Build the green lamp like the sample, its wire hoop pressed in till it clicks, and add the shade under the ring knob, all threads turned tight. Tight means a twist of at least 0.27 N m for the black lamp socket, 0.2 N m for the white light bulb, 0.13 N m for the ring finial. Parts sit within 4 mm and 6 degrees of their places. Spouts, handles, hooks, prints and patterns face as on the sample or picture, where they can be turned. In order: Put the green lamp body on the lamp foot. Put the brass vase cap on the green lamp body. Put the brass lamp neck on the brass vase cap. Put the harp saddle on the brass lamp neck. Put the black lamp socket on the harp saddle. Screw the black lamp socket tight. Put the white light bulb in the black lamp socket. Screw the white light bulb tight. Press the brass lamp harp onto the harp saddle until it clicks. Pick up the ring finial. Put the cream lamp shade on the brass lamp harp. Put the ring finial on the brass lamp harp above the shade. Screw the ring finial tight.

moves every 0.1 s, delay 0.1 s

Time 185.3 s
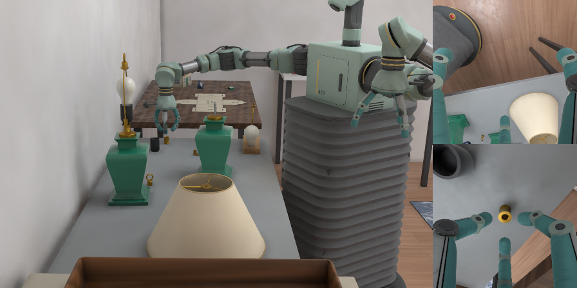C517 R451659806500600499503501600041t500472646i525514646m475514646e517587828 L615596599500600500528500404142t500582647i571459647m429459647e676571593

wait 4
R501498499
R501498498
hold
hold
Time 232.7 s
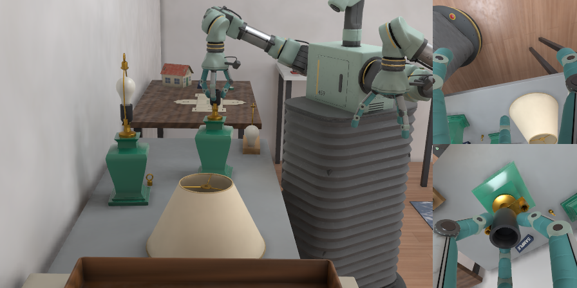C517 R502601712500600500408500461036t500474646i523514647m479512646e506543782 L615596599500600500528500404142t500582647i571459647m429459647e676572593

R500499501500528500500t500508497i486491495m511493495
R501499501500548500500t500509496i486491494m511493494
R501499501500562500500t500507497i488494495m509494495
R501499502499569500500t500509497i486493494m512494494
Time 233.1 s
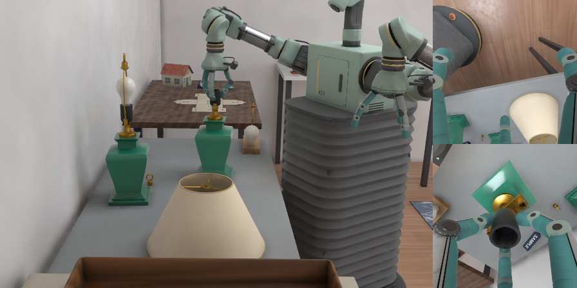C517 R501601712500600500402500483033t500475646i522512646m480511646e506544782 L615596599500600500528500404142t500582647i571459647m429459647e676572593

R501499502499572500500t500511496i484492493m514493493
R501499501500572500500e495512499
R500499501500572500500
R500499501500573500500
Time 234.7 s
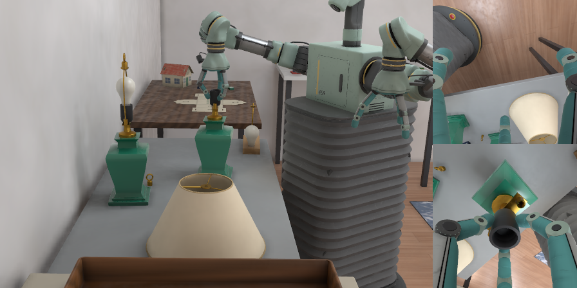C517 R502601711500600500600500506032t500476645i520513646m480511646e502556781 L615596599500600500528500404142t500582647i571459647m429459647e676572593

R500499503500572500500
R500499503500572500500e496516493
R500499503501572500500
R500499502501573500500
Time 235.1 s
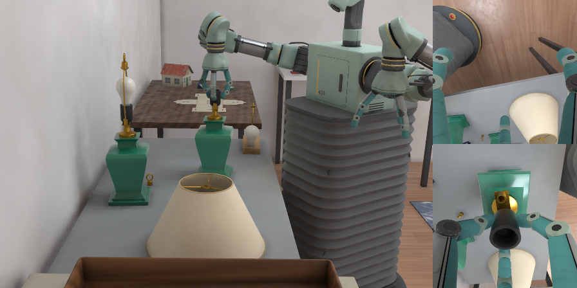C517 R502601711500600500572500431032t500476645i521513646m480511646e501560780 L615596599500600500528500404142t500582647i571459647m429459647e676572593

R501499502500573500500
R501499503500573500500
R501499503500573500500
R501499503500564500500t500514494i479486488m521490489
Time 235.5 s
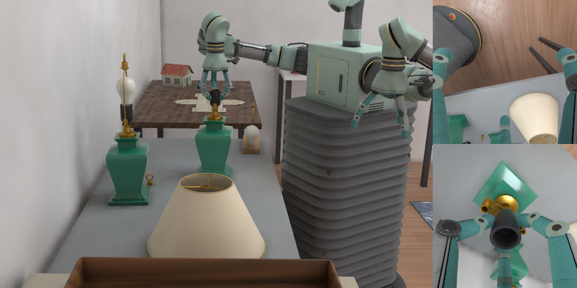C517 R501601711500600500498500400032t500476645i521513646m480512646e500565778 L615596599500600500528500404142t500582647i571459647m429459647e676572593

R501499502500549500500
R501499502500530500500
R501499502500515500500
Rt499511496i481489491m517491492
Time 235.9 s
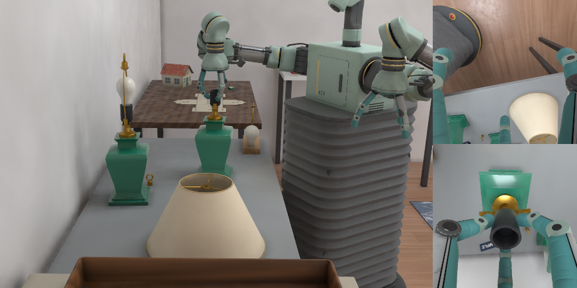C517 R501601712500600500440500420032t500476645i522513646m481512646e499569777 L615596599500600500528500404142t500582647i571459647m429459647e676572593

Rt499513495i479488489m519490491
Rt499514494i478487488m520489490
hold
Rt500510496i484491492m514492493
R501499502500499500500t500503499i495497498m504498498
R501499502500498500500t500499500i501500500m499501500
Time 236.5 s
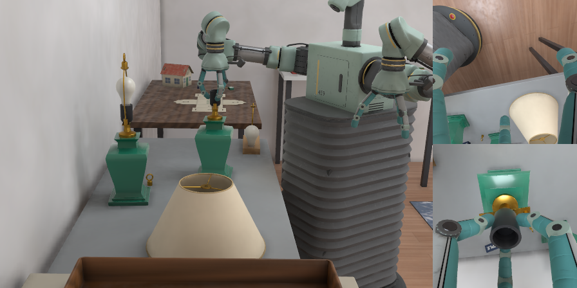C517 R501601712500600500436500423032t500476645i522513646m481512646e499569777 L615596599500600500528500404142t500582647i571459647m429459647e676572593

R501498502500496500500t500498500i502501500m498501500
R501498502500490500500t500497500i502501500m498501500
R501498501500472500500t500497500
R500499501500454500500t500499500i501500500
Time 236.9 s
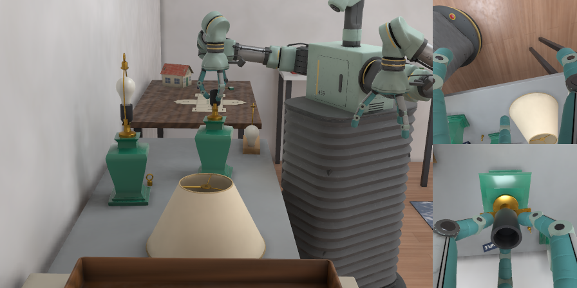C517 R502601712500600500442500419038t500473646i524515647m478513646e499569777 L615596599500600500528500404142t500582647i571459647m429459647e676572593

R500499501500440500500
R500499502500434500500
R501498502500433500500
R501499502500432500500m498501500e502489502
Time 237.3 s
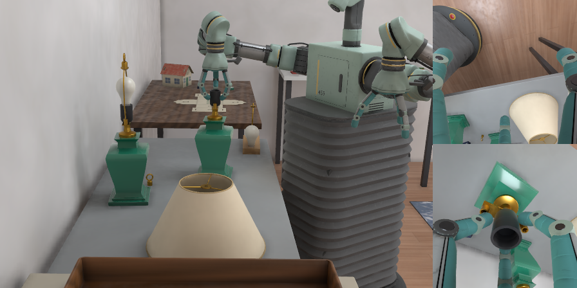C517 R501601712500600500503500400039t500473646i525515647m477514646e500565778 L615596599500600500528500404142t500582647i571459647m429459647e676572593

R501499501500433500500
R501499501500432500500
R500499501500432500500
R501499502500432500500t500499500i501500500
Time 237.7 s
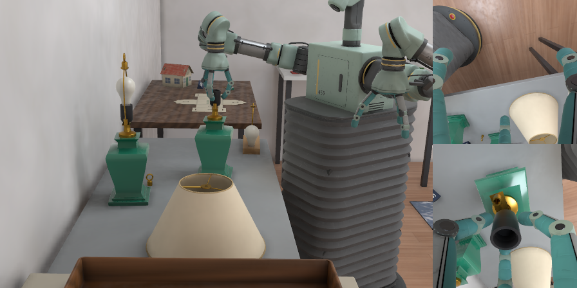C517 R502601712500600501572500430041t500473646i525515647m476514646e500561779 L615596599500600500528500404142t500582647i571459647m429459647e676572593

R500499502500433500500t500498501m499500500
R501499502500433500500
R500499501500432500500
R501498501500432500500t500499500
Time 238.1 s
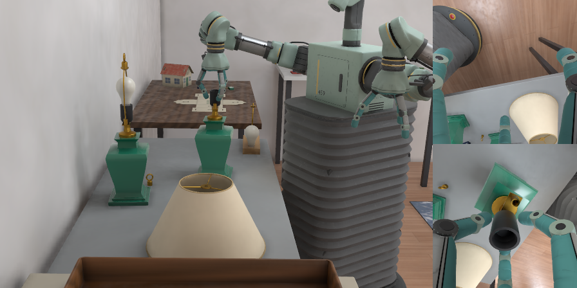C517 R502601712500600501600500500043t500471646i526515647m475514646e502556781 L615596599500600500528500404142t500582647i571459647m429459647e676572593

R500498501500432500500
R501498501500432500500
R500499502500432500500
R501499502500432500500
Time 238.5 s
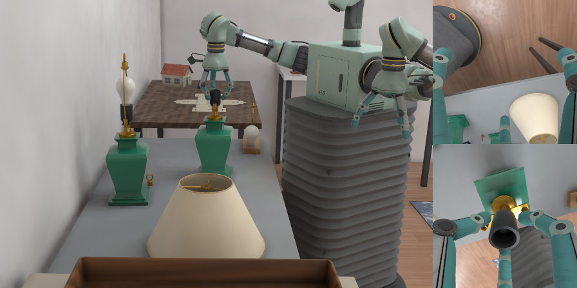C517 R502601712499600500571500570043t500470646i526515647m475514646e503552781 L615596599500600500528500404142t500582647i571459647m429459647e676572593

R501499502500433499500
R500499501500433500500
R500499501500433500500
R500499501499432500500
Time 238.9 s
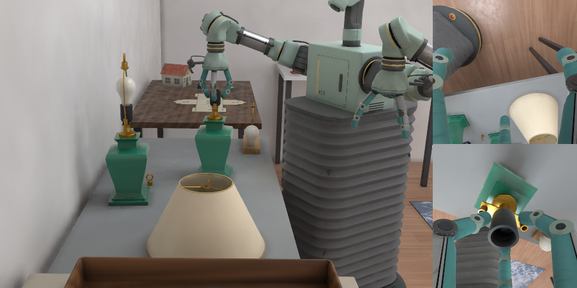C517 R502601712500600500503500600043t500470646i526515647m475514646e504549782 L615596599500600500528500404142t500582647i571459647m429459647e676572593

R501499502500432499500
R501499502500432499500
R501499502500432500500
R500499501499432500500
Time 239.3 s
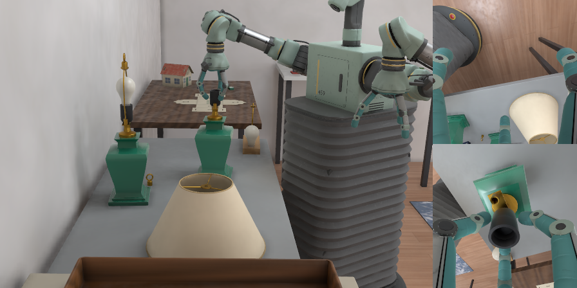C517 R502601712500600500432500574043t500470646i526515647m475514646e505547782 L615596599500600500528500404142t500582647i571459647m429459647e676572593

R500499501499432500500
R500499501500432500500t500505500i496497500m504498500
R500499501500432500500
R501498502500437500500i496497500
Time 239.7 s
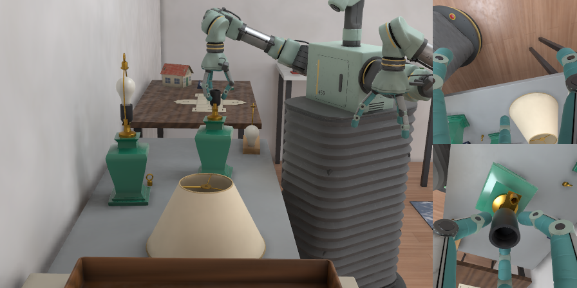C517 R502601712500600500400500506039t500472646i524514647m476514646e506545782 L615596599500600500528500404142t500582647i571459647m429459647e676572593

R501499502500454500500t500499500i499500500m504498500
R501499502500473500500t500499500
R501499502500488500500t500501500i498499499m501500500
R501499502500499500500t500507498i491494496m506497497
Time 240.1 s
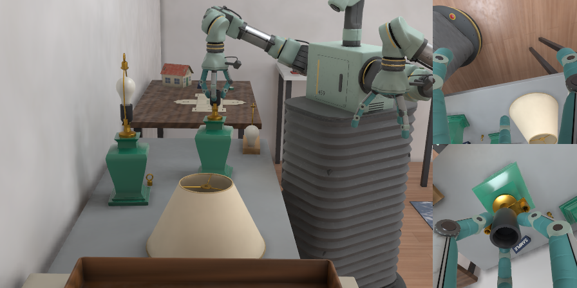C517 R502601712500600500410500457037t500473647i523515647m479512647e506543782 L615596599500600500528500404142t500582647i571459647m429459647e676572593

R501499501500518500500t500512496i485490493m513493494
R501499501500538500500t500515494i481487490m517490491
R501499502500556500500
R500499502500566500500t500511496i484490493m513492494
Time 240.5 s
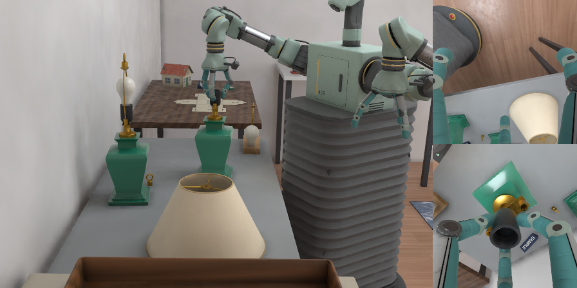C517 R502601712500600500403500478032t500476646i521513646m480512646e506543782 L615596599500600500528500404142t500582647i571459647m429459647e676572593

R500499501500570500500
R500499501500572500500
R500499501500572501500i484491493
R500499502500573501500e495513499
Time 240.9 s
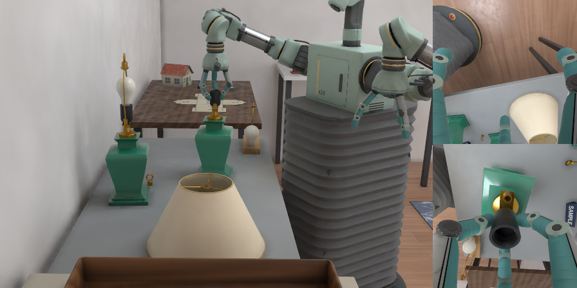C517 R502601712501600500415501553032t500475646i521513646m480511646e505545782 L615596599500600500528500404142t500582647i571459647m429459647e676572593

R500499502500573501500
R500499502499573500500t500514494i483490491m516492492
R499499502500573500500t500516493i481489490m518491491
R499499502500573500500t500517492i479488488m520489489
